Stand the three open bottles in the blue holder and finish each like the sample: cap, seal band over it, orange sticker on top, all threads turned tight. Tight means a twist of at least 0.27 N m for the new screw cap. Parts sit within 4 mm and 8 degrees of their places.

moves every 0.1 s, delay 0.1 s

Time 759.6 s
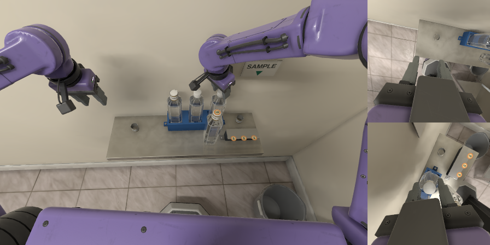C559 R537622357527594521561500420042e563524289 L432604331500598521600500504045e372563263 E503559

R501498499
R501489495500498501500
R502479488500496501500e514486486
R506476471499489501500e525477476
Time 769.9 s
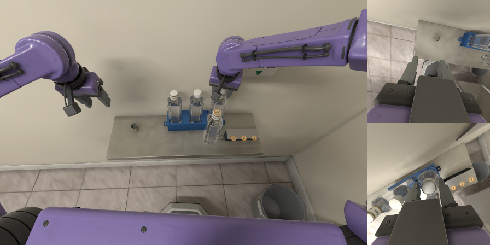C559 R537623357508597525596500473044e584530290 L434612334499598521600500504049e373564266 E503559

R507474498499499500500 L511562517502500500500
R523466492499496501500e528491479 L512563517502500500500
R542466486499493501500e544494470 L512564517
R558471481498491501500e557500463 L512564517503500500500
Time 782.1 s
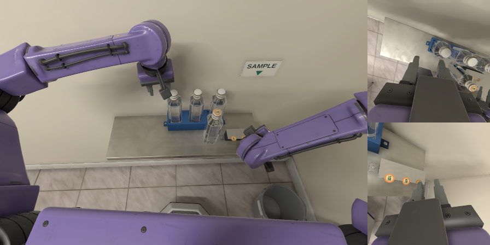C559 R572645326542562566564428527026e602546289 L478608345496597524598500517044e402559301 E503559

R474528493511470478497 L429493477498506500500e445510449
R474527493511469479500 L429493478498506500500e449512445
R474526493512469480497 L429494478498506501500
R474525492512469481500 L431495478498506501500
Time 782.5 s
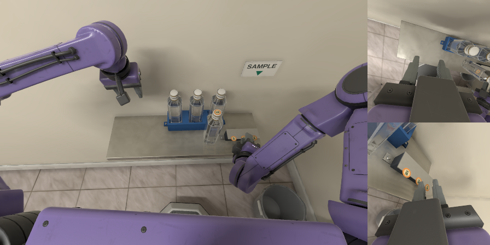C559 R564654324532544584534412533020e587560301 L456606339498597523599499511044e385562286 E503559

R476522492511472484500 L439496481498505501500
R480519493509477486500 L451497484498504500500
R487512495506484491500 L468498490499503500500
R493507497
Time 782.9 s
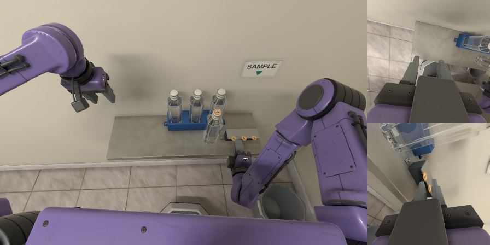C559 R557661322511529595507404528017e579574305 L437604333499598522600500505044e374566269 E503559

hold
hold
hold
hold
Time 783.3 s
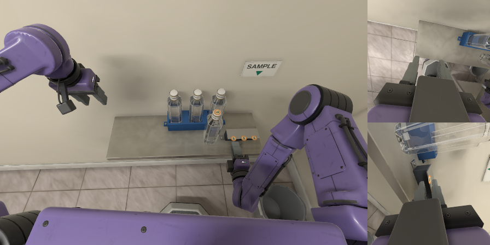C559 R554663321505526596501403526017e577577305 L433604332499598521600500503044e372567264 E503559

R502502507503501500500
R503503514506501500500
R503504518
R502503517
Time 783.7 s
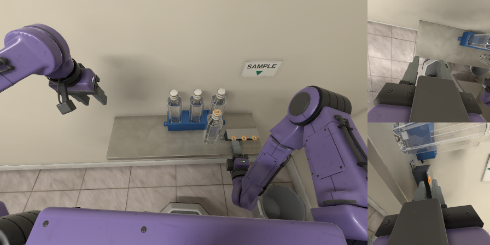C559 R555663325506522597501402522017e577579305 L433604332499598521600500503044e372567265 E503559

R501501512
R500500508
hold
hold
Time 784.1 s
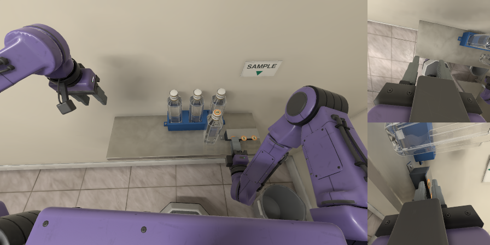C559 R555664328505521598501402521017e575578305 L433604332499598521600500504044e372567264 E503559

hold
R501500500500500500495
hold
R500500500500500500496
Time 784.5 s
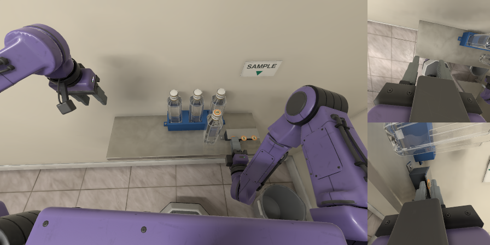C559 R555664328506521598501402521012e575578305 L433604332499598521600500504044e372567264 E503559

hold
R500500500500500500497
hold
R500499500501500500497
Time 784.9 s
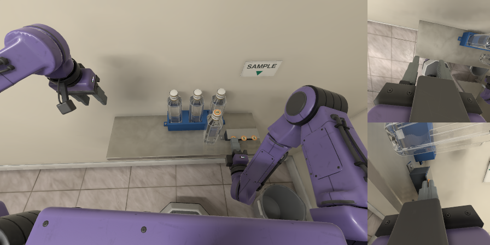C559 R555664328505521598501402521002e575578305 L433604332499598521600500504044e372567264 E503559

hold
R500501499500500500500
hold
hold
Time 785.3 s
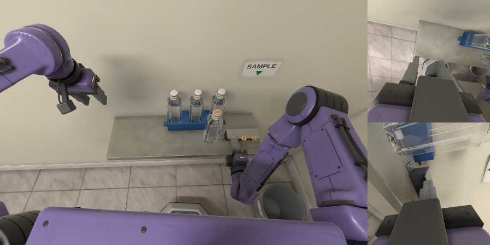C559 R555664328505520598501402520000e575578305 L433604332499598521600500504044e372567265 E503559

R500498500
R501493500499501500500
R501483500498504500500
R502471500496509501500
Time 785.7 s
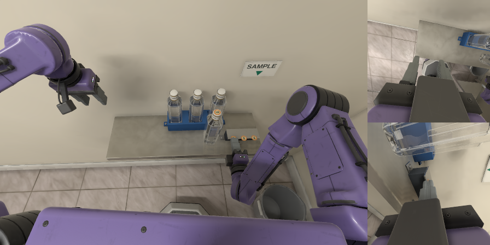C559 R555663328506521598501402521000e575577305 L433604332499598521600500504044e372567264 E503559

R502462500494515502500
R501455500492520503500
R500452500490522503500
R497448501489523504500e519450487
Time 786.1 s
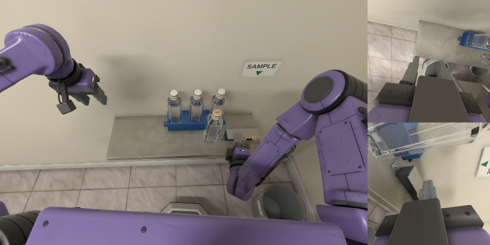C559 R556650328523529593508404528000e580563304 L433604332499598521600500504044e372567265 E503559

R493444502488522505500e521449482
R487440504487521506500e521450479
R479438507486517507500e520452476
R471438510486512508500e518459477
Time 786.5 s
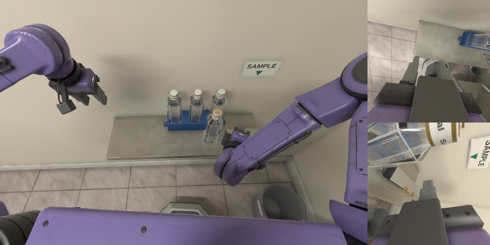C559 R554634329540541582519409536000e585551300 L433604332499598521600500504044e372567265 E503559

R461441515486505508500e515469480
R453446518486499508500e511481486
R446453522485492507500
R440461525485487507500
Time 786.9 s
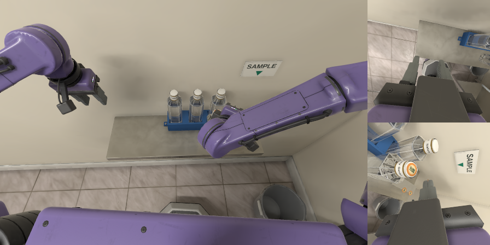C559 R540615334539558572529418550000e590539293 L433604332499598521600500504044e372567265 E503559

R436469527486483506500e492505506
R433477529487483505500e482511513
R432485530491487503500e466512518
R430493531e450513521
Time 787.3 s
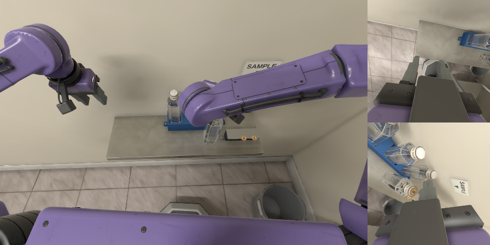C559 R520606342525570567524428565000e585541296 L433604332499598521600500504044e372567265 E503559

R430501532e439516521
R431510531
R442519527
R455526522
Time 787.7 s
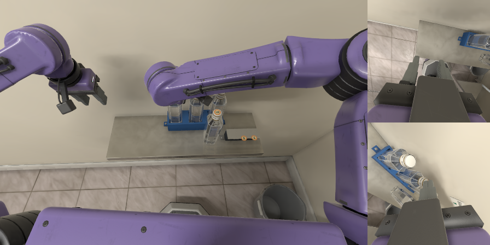C559 R499607352523571566523430568000e567546301 L433604332499598521600500504044e372566264 E503559

R474526515500499500500
R487521509e487517505
R496513505500499501500
R500508501500499501513
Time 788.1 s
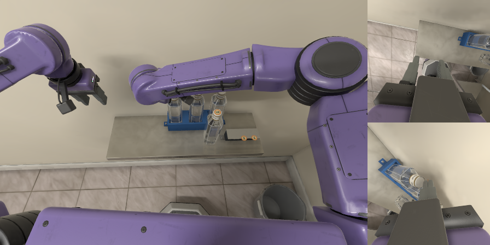C559 R493613355522572566522430568000e560550303 L433604332499598521600500504044e372566265 E503559

hold
R500502500500500500500
R500501500
R500501500499500500500
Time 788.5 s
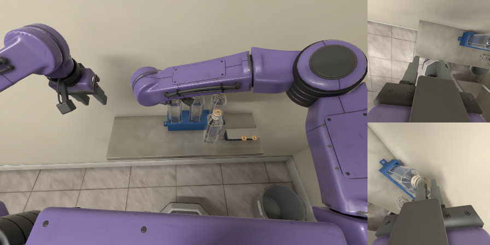C559 R492614356522572566523430568013e560552303 L433604332499598521600500504044e372566265 E503559

R500503499492500503500
R500504498484500505500
R500505497477500508500e511512504
R500505497473500509500e511515504
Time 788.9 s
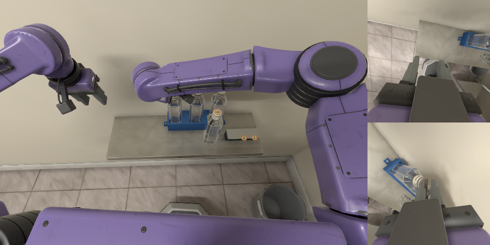C559 R492616355519580557525440576013e561553304 L433604332499598521600500504044e372566265 E503559

R499505497472500510500e509516504
R499504498472500510500e505518504
R499503498472500509500
R499503498474500509500
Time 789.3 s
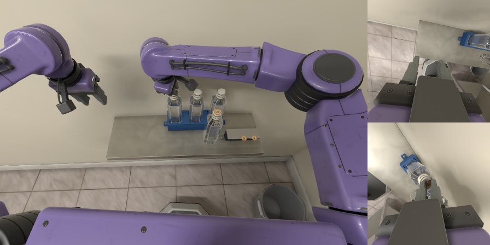C559 R492617355511594534529465589013e563557305 L433604332499598521600500504044e372567264 E503559

R500502498481500507500
R500501499489500504500
hold
hold
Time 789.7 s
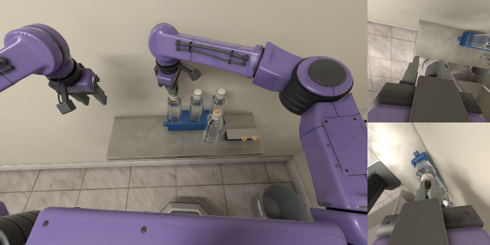C559 R492617354505599514531485594013e563560305 L433604332499598521600500504044e372567264 E503559

hold
hold
R499500499499500501500
R498501499497499501500
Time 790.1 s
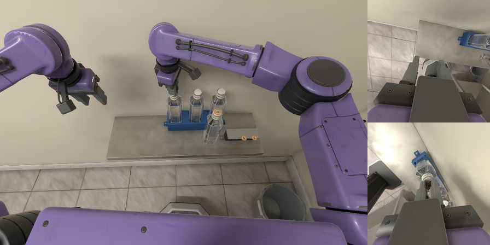C559 R492617354505599514531486594013e563561306 L433604332499598521600500504044e372566265 E503559

R498501499491499503500
R499502499487499504500
R500503500488500504500
R500504500
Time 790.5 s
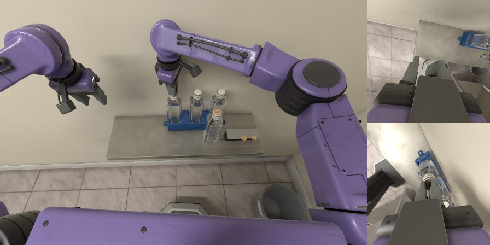C559 R491618354501600503531497595013e561562306 L433604332499598521600500504044e372567265 E503559

R500504500
R500504499
R500505499499500500500
R500505499499500500506
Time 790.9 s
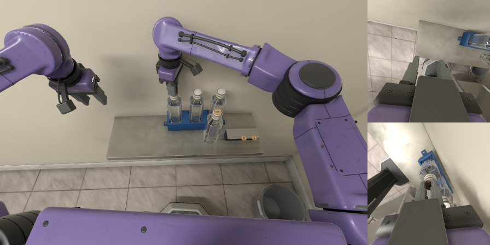C559 R491618354500600500531500595014e560563306 L433604332499598521600500504044e372567265 E503559

hold
hold
hold
hold
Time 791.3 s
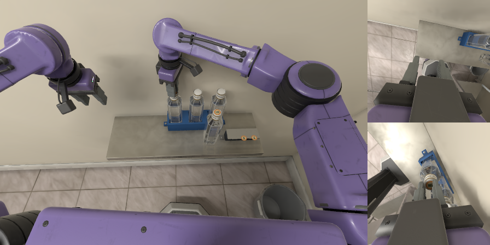C559 R491619353500600500531500595020e560563306 L433604332499598521600500504044e372567265 E503559

R500499500
R500497500
R500496498
R499497496
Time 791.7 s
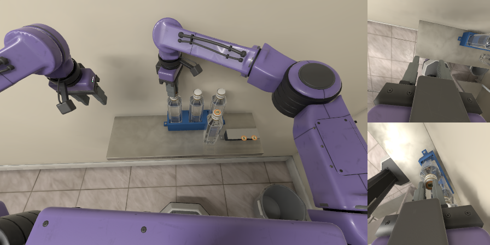C559 R491619353500600499531501595020e560563306 L433604332499598521600500504044e372566264 E503559

R499499494e504503500
R499501495e501503501
R499505497e502504500
R499508498e500505501
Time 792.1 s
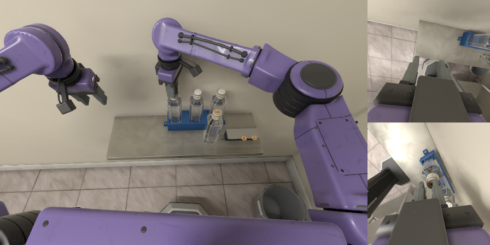C559 R491618352500600500531500595020e561563306 L433604332499598521600500504044e372567265 E503559

R499508499
R500506499
hold
hold
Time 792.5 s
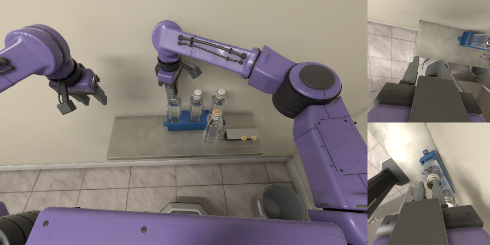C559 R491619352500600500531500595020e561564306 L433604332499598521600500504044e372567265 E503559

hold
R500503499
R500499498
R501490493
R503481485
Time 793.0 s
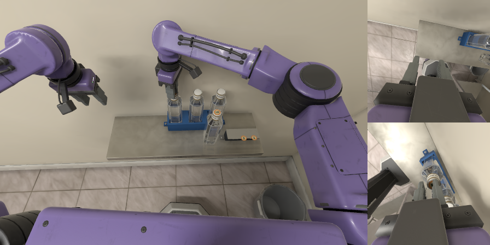C559 R491619352500600500531500595020e561563306 L433604332499598521600500504044e372567265 E503559

R510475469
R518477453500500500496e539480494
R529485446501502500500e551482491
R538493447503506499500e555485488
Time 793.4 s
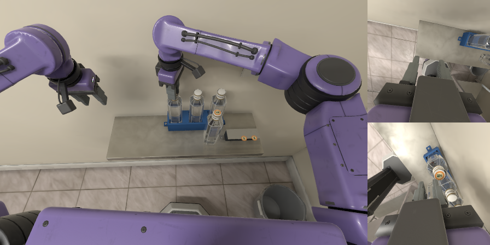C559 R494613342500600500531500595016e571557304 L433604332500598521600500503044e372567264 E503559

R543500457507514497500e552483485
R545505466512522495500e544480483
R545509474515528493500e535477482
R547512478517531491500e527475482
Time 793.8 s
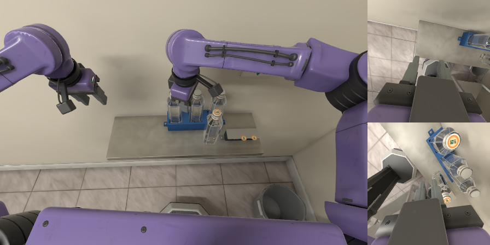C559 R506612329503600509544491589016e586552300 L432604332499598521600500503044e372567264 E503559

R551516481518531489500e520475483
R555519483518530487500e513474484
R560523485519527484500e506477487
R564527487519524481500e500480491
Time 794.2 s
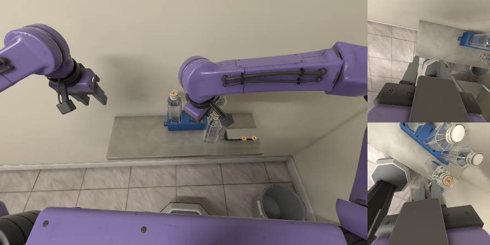C559 R520616324517596522565472570016e591546296 L433604332499598521600500504044e372567265 E503559

R567532489519517478500e496488496
R567535491519510477500e492493500
R565538494519500476500e491501505
R561540496518491477500e490509508
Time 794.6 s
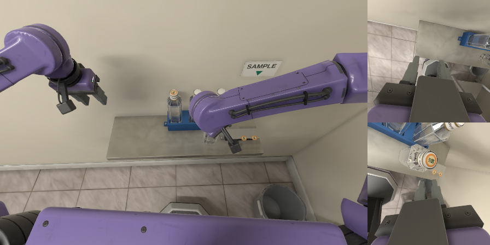C559 R539626321541584535569446548016e591541294 L433604332499598521600500504044e372567265 E503559

R554541499518482478500e491517512
R546541501517476480500e491524514
R537540502517472483500e490529515
R529539503516469485500e488533516
